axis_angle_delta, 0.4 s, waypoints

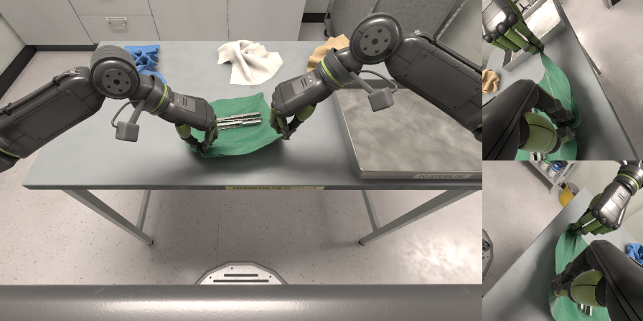R 410 -99 928, 1 0 -100, -11 99 0, 0, tips 14 43 125, 22 48 125, 6 49 126, -10 43 56, -22 42 51. L 399 88 896, 0 -1 -100, -13 99 -1, 0, tips 17 -39 125, 25 -50 126, 8 -50 126, -10 -43 56, -22 -42 51. Base. Head 0 58. Camera 92 0 1325, 53 0 -85, 0 -100 0

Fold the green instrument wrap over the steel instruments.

right position: -2.4 -0.6 -3.7; rotation: -0.01 0.17 0.98 0.9; thumb: 0.5 3.3 -1.5; index: -0.2 -1.4 -0.6; middle: -0.2 -1.5 -0.9; ring: 0.0 0.0 0.0; little: 0.1 -0.1 0.1
left position: -1.7 -0.4 -2.4; rotation: -0.12 0.99 -0.08 0.5; thumb: 0.2 -3.0 -1.4; index: -0.5 1.4 -0.7; middle: -0.3 1.3 -0.9; ring: 0.0 0.0 0.0; little: 0.0 0.0 0.0
base: 0.1 0.0 0.0
